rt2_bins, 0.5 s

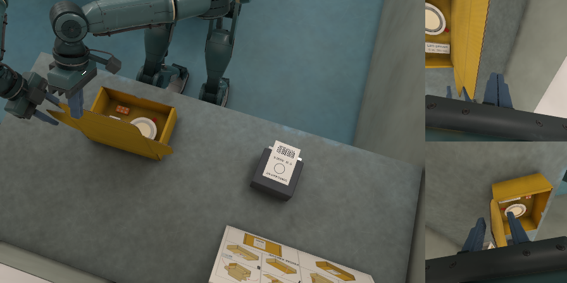R 591 -156 172, 0 46 -89, -100 -1 0, 40. L 617 -26 329, 54 0 -84, 84 0 54, 0. Base. Camera 838 361 1080, -31 -10 -95, -30 95 0

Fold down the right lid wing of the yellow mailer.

0 128 128 128 128 128 128 255 128 128 128 128 128 128 243 128 128 128
